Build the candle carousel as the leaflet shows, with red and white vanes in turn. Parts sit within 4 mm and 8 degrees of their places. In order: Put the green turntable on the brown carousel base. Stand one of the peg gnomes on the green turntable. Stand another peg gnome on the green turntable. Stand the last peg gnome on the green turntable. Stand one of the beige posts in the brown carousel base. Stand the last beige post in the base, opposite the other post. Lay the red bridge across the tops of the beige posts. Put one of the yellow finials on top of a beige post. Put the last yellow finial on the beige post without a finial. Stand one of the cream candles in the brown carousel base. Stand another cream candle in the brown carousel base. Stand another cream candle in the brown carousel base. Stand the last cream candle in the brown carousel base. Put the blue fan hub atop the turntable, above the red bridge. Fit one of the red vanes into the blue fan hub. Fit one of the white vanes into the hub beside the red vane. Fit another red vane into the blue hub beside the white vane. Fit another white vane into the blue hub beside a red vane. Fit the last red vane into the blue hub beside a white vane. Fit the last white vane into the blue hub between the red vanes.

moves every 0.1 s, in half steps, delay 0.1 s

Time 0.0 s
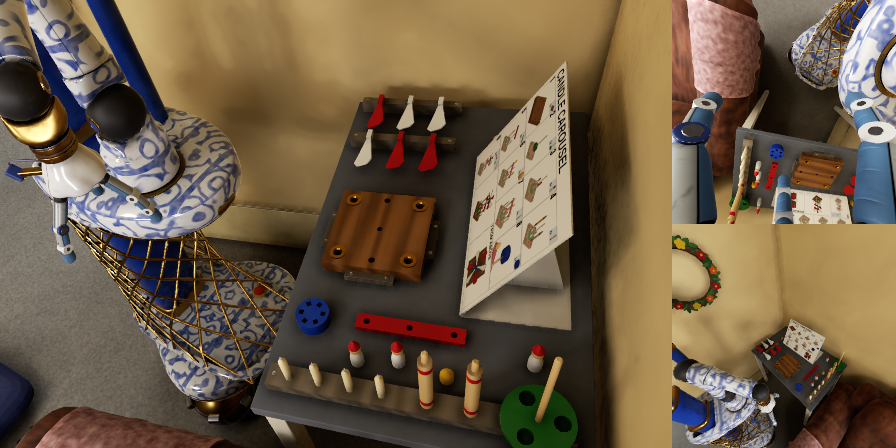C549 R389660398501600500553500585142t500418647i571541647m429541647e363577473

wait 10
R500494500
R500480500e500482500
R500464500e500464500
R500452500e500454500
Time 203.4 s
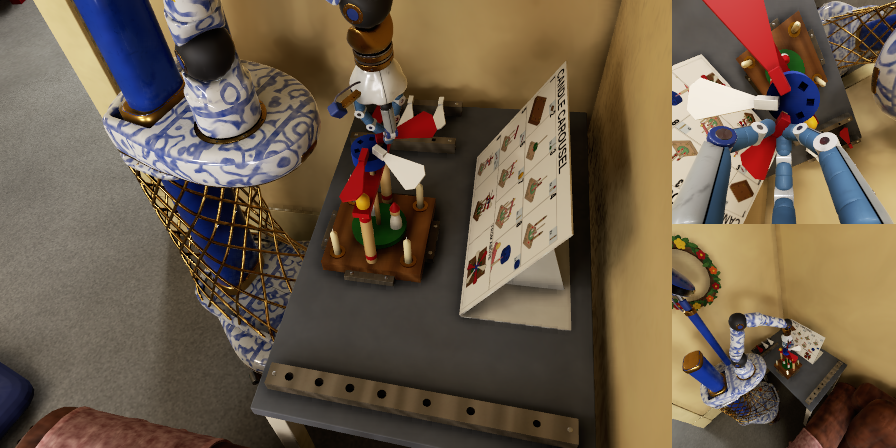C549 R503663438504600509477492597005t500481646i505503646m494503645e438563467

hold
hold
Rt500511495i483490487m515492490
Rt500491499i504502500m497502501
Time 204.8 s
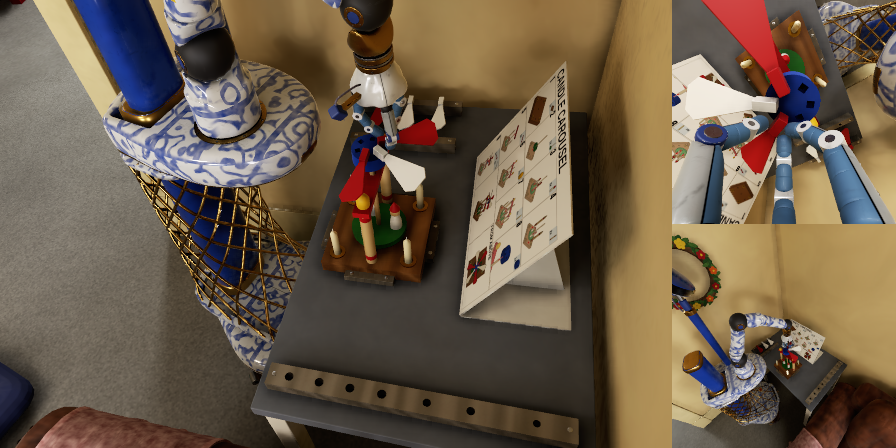C549 R503664438504600509477492597016t500472646i509505646m491505646e438563467

R500464504500502500500t500497500i518511500m482511500
R502464528500508500500t500494500i519511500m481511500
R505476557500518502500
R509492585498536504500
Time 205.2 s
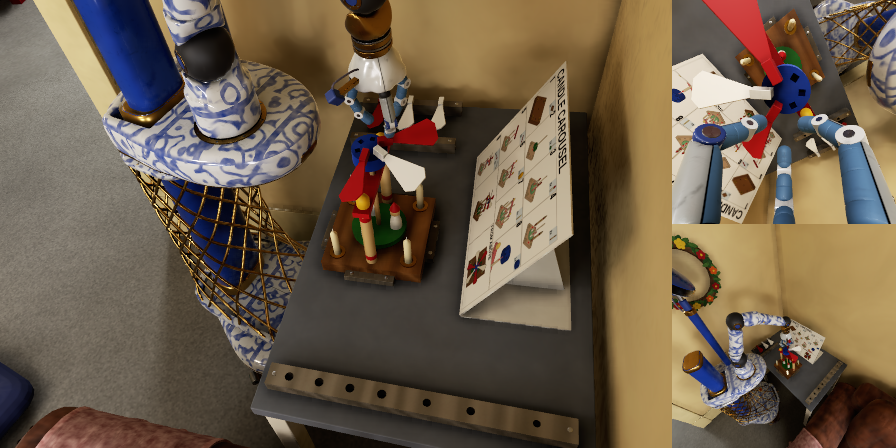C549 R504658441504600508481493598044t500468646i525515646m475515646e436562470

R513506602498552504500
R517520606498560504500
R521532602499562506500
R526542599499564506500
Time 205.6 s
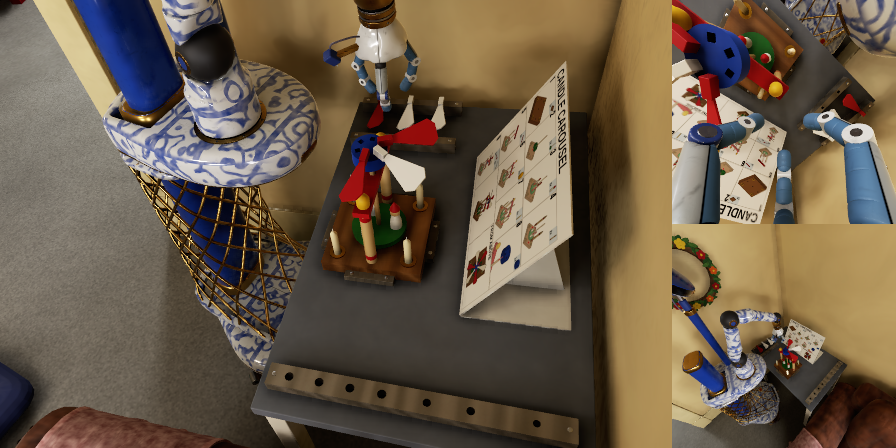C549 R507660462504600505518495598051t500466646i529517646m471517647e434561478

R526548595500564504500
R526554591502564504500
R525558588502564504500
R525562586502566504500
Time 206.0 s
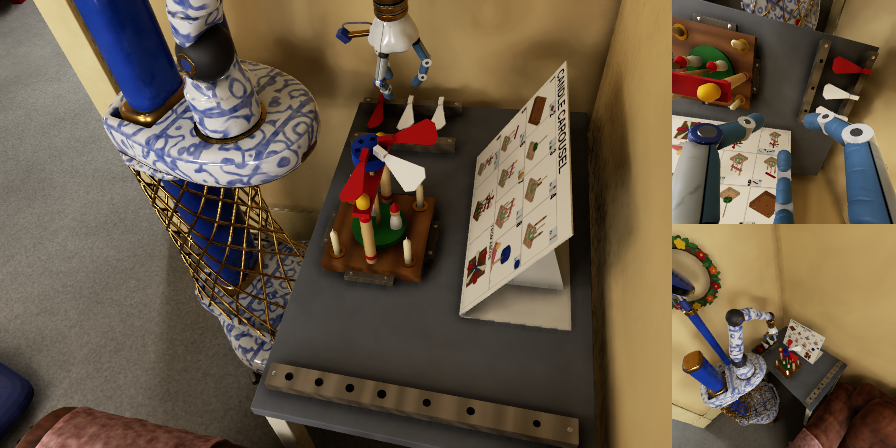C549 R512671482501600504560496580051t500466646i529517646m471517647e442562478

R523562586504564504500
R521562584504564502500
R521562584504564502500
R519562584504564502500
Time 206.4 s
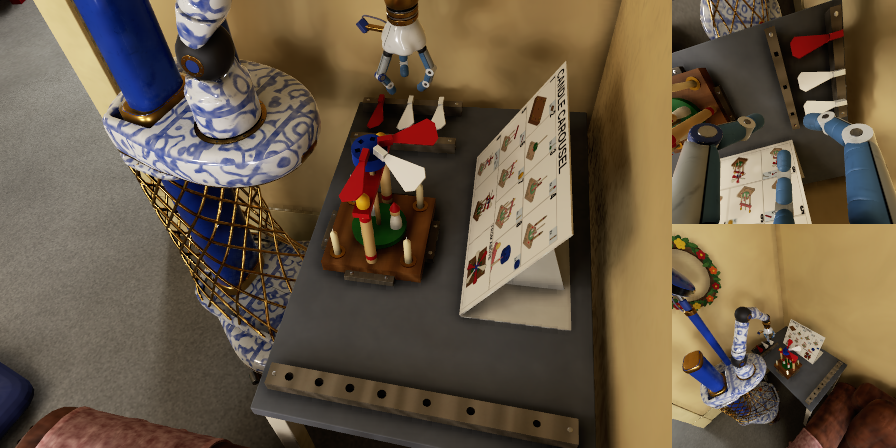C549 R517684500500600505590498544051t500466646i529517646m471517647e456567479

R515564586504564502500
R513564583506564501500
R511566583506562501500
R510566577504552500500
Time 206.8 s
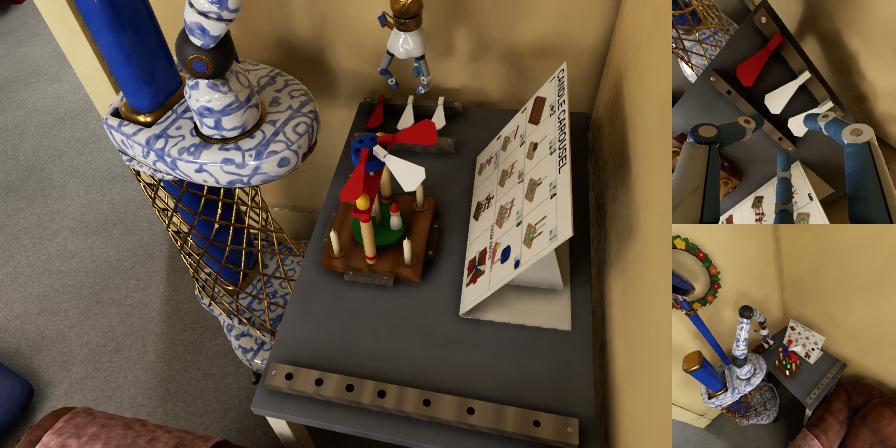C549 R520698518501600508600499499051t500466646i529517646m471517647e469575487

R508566569504542500500
R506558545504524498500
R504546520502510498500
R502524504
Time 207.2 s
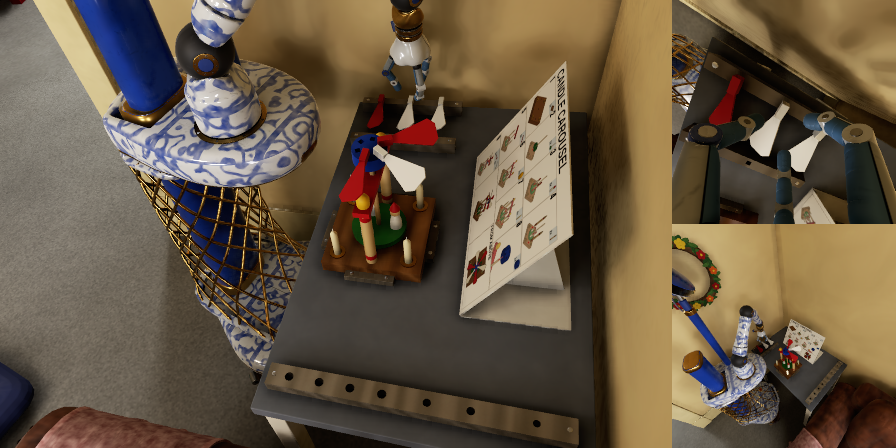C549 R522712530502600510597501475052t500466646i529517646m471517647e479583498

hold
hold
hold
hold
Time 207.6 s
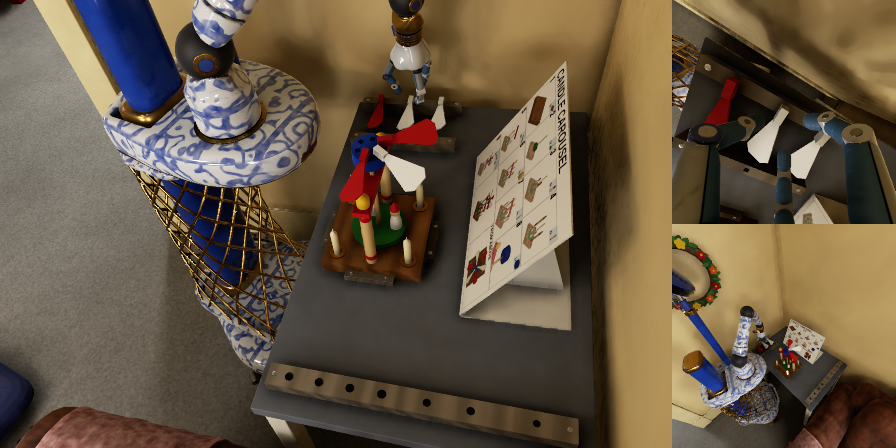C549 R522713531502599510597500474052t500466646i529517646m471517647e480585500

hold
R500516500500500498500t500502500i498499500m502499500
R500532500t500504500i496498500m504497500
R500538500502500498500
R500532500t500504500i496498500m504497500
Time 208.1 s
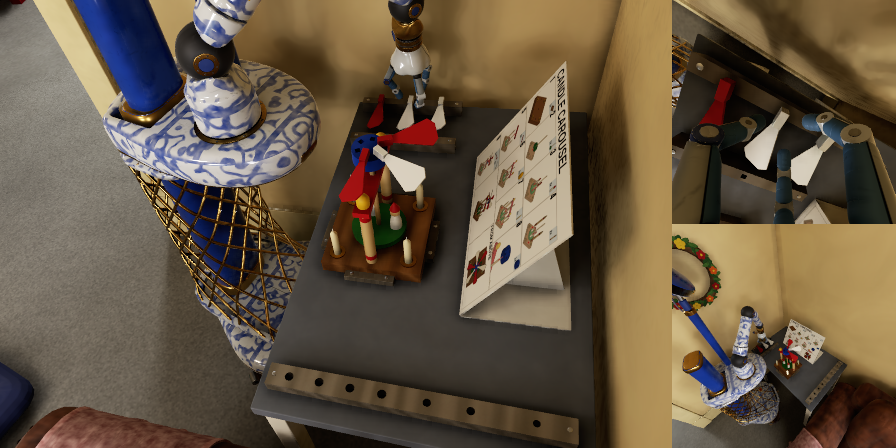C549 R522718531503599510597499474046t500469646i527516646m473516647e482587500

R500520500t500504500i496498500m504498500
R500506500t500504500i496498500m504498500
Rt500504500i496498500m504498500
Rt500504500i496497500m504498500
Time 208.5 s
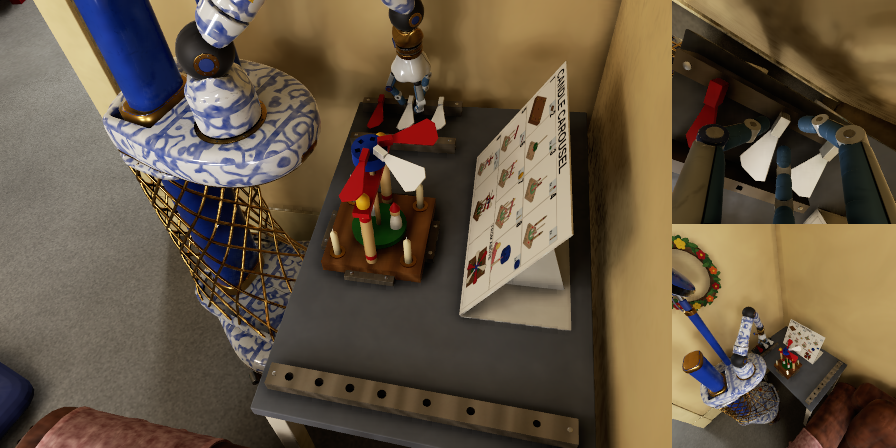C549 R522721531504599511597499474037t500473646i523513646m477513647e484589501

Rt500504500i496497500m504498500
Rt500504500i496497500m504498500
Rt500504500i496498500m504498500
Rt500504500i496498500m504498500
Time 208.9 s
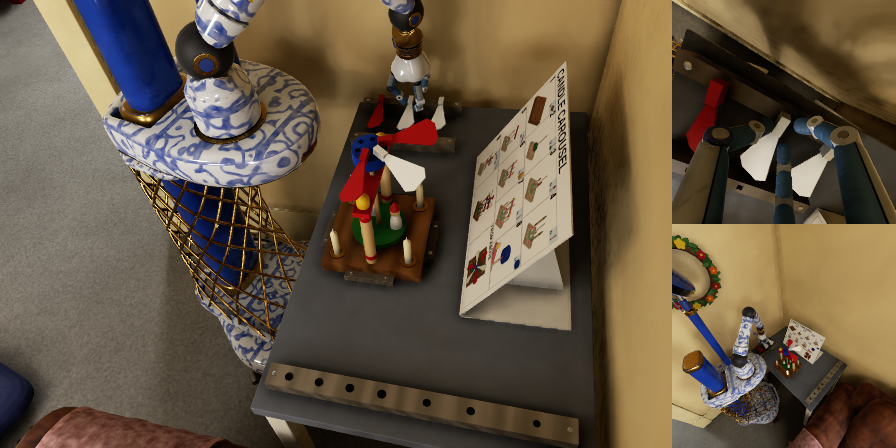C549 R522721531504599511597499474027t500478646i518510646m482511647e484589501

Rt500504500i496498500m504497500
Rt500499500i496498500m504497500
Ri496498500m504497500
Ri496498500m505497500
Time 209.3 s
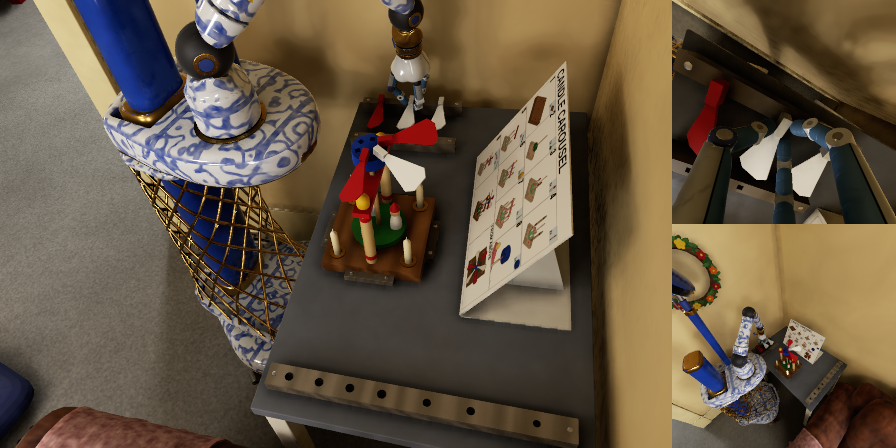C549 R522721531504599511597499474019t500480646i514508647m486509647e484589501

Ri496497500m505497500
Ri496497500m505497499
Ri496497500m505496499
Ri495497500m505496500
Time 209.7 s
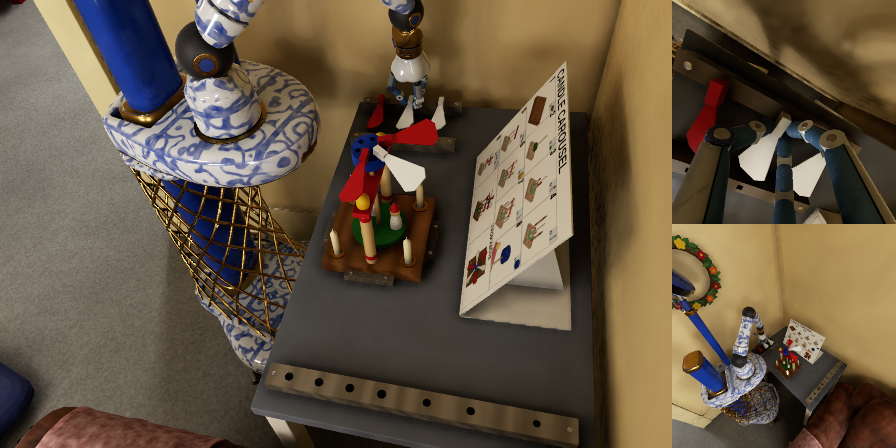C549 R522721531504599511597499474013t500478646i510506647m491506647e484589501

Ri495497500m504497500
Ri498499499m501499499
R500492500t500508497i490494493m509494493
R500484500t500515493i482489486m518489486
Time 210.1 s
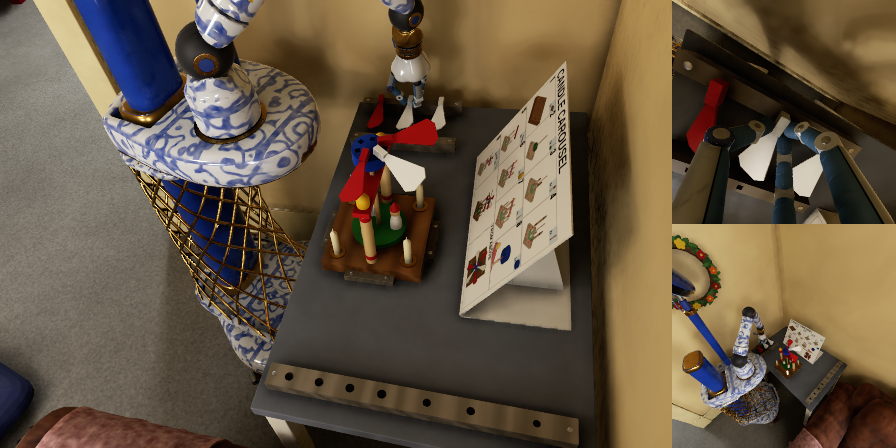C549 R522721531504599511597499474009t500478647i507504647m493504647e484589501

R498474498t500520490i477487481m523487481
R498470498m522488483
R498480498t500518491i478488483
hold
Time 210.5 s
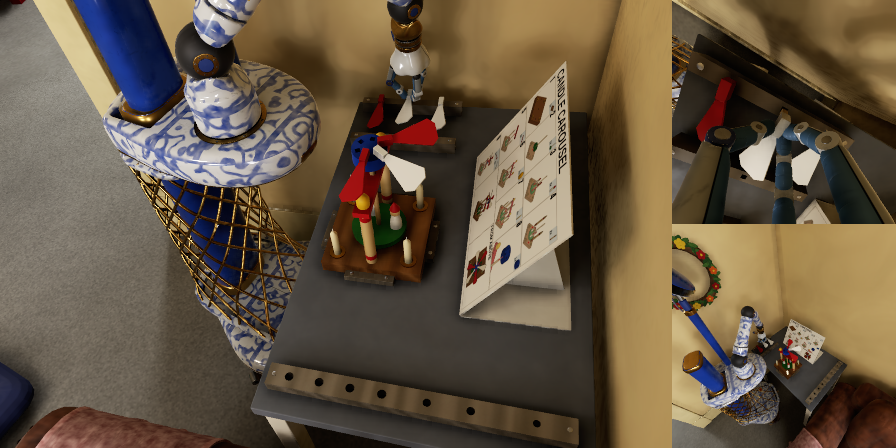C549 R522716531504599511597499474005t500480646i506503646m495503645e482586500

hold
hold
R494484477498508500500
R490468457498520500500
R484458446498536500500
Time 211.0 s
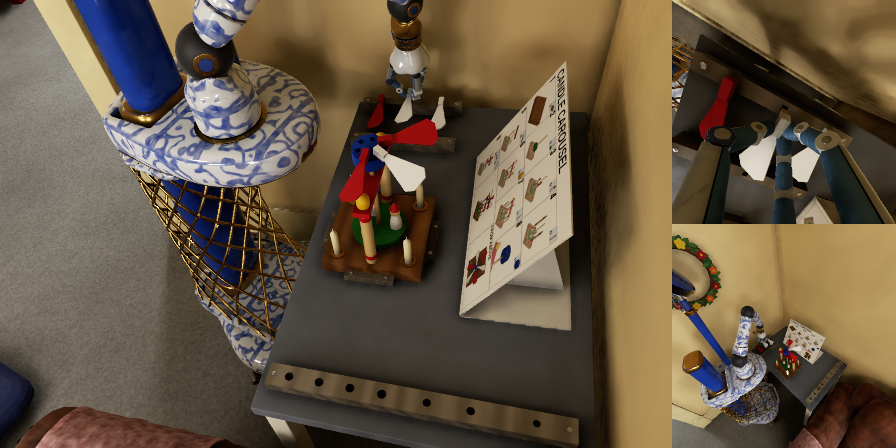C549 R521715529504599510596499472005t500480645i506503646m495503645e480585499

R484458448498550502500
R486458451496558502500
R486456449496562502500
R484456450496562504500
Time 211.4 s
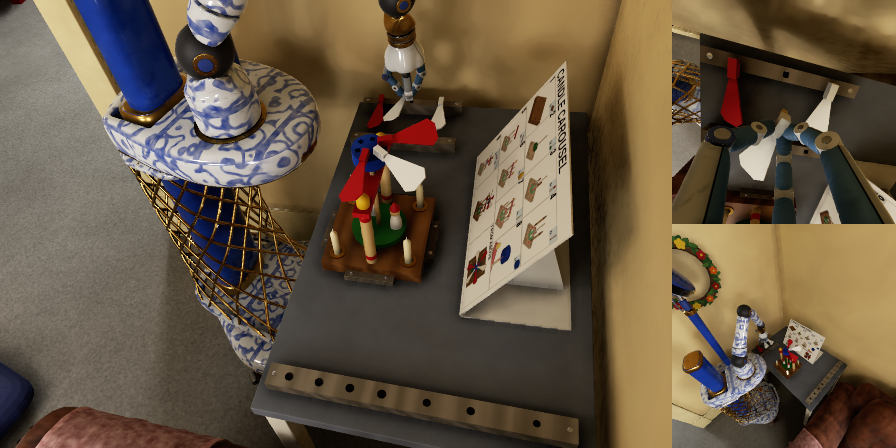C549 R518706518507600507582499443005t500480645i506503646m495503645e471577496

R486454453496562504500
R488454455496562504500
R486454455496562504500
R486454453496562504500
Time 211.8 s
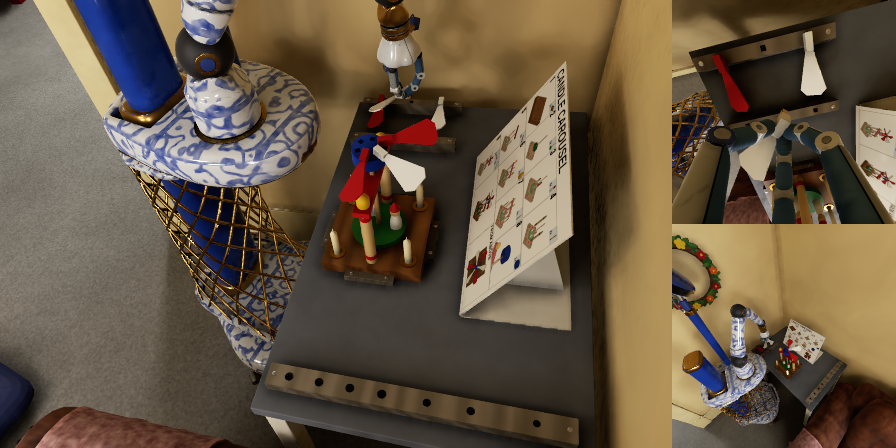C549 R515696508507600502548499412005t500480645i506503646m495503645e462570497

R486456453496562504500
R486458451498562504500
R486460449497562506500
R486460447497562506500
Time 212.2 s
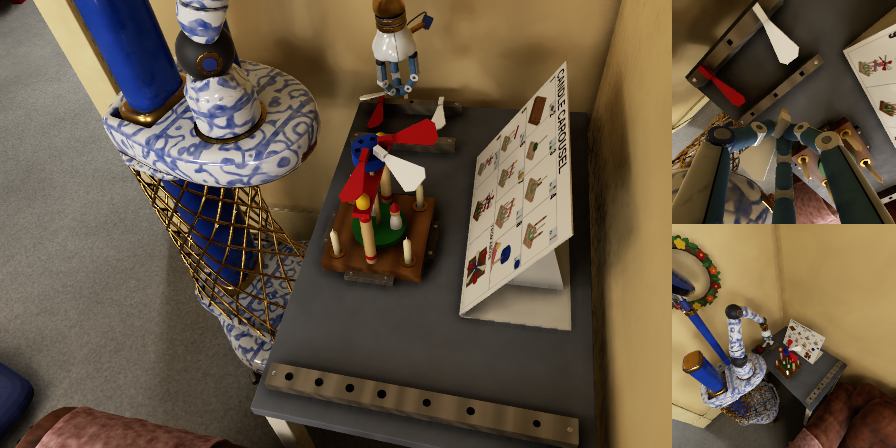C549 R512687497504600498505498400005t500480645i506503646m495503645e453566495

R486462447498562504500
R485464444500562504500
R485464444500562504500
R487466443500562504500
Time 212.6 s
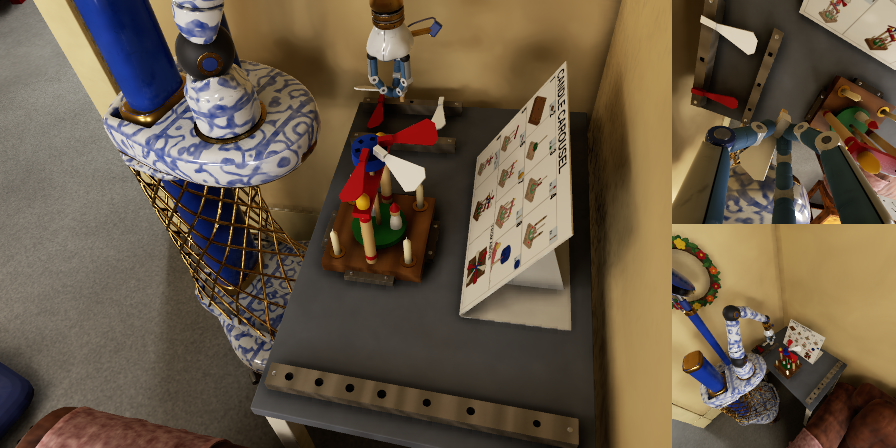C549 R509679486500600497461497408005t500480645i506503646m495503645e448564492

R485468444500562504500
R485468443502562504500
R485466443502562504500
R485468443502562504500
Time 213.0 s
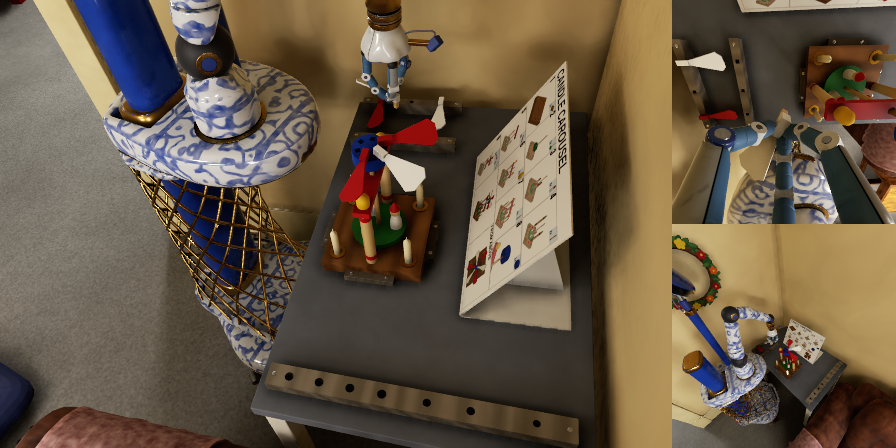C549 R506672474496600500424497435005t500480645i506503646m495503645e443562489

R483468440502562504500
R483470440502562502500
R483470442504562502500
R483472442504562502500
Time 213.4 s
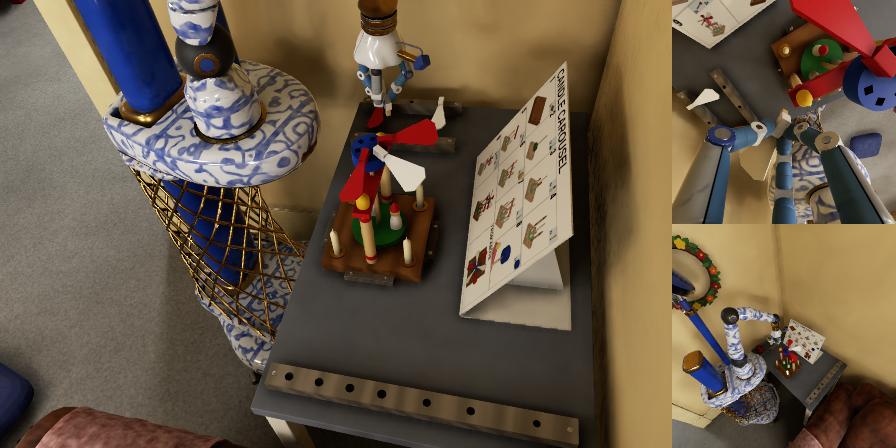C549 R502665462495600504403496475005t500480645i506503646m495503645e441562486

R485472439502560502500
R483474436502552500500
R481476438502542500500
R486490451502526500500
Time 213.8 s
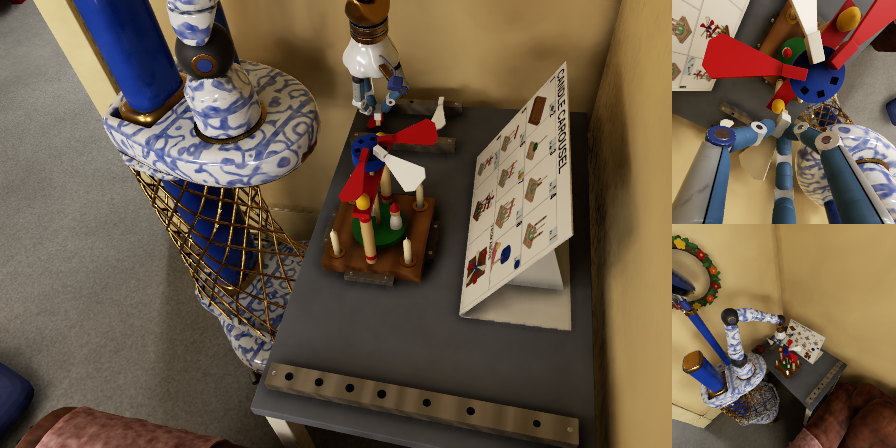C549 R499660449497600509402495517005t500480645i506503646m495503645e439561483

R492504471500510500500
R497508488
hold
hold
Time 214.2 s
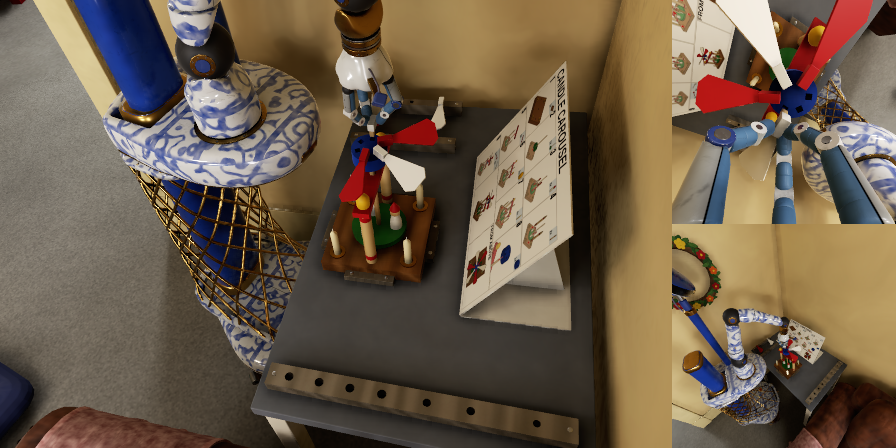C549 R497659442498599510404495529005t500480645i506503646m495503645e441562482

hold
hold
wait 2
R502500498504502504500
R504502496507502507500
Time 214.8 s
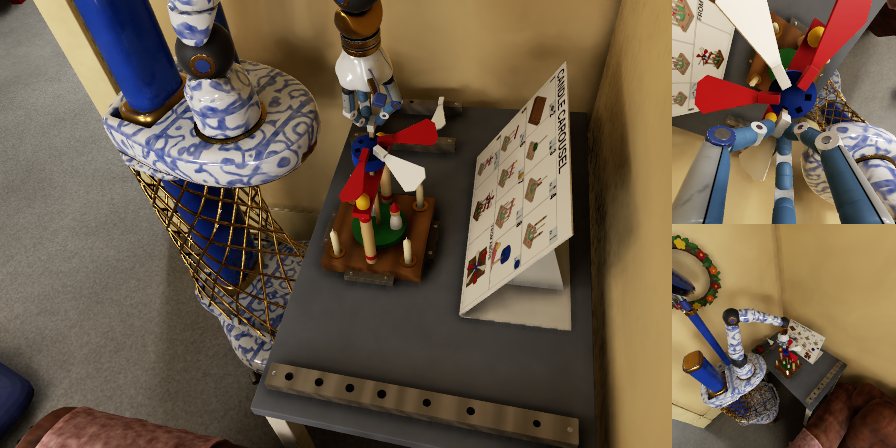C549 R497659442498599510404495529005t500480645i506503646m495503645e441562482

hold
R502500500
hold
hold
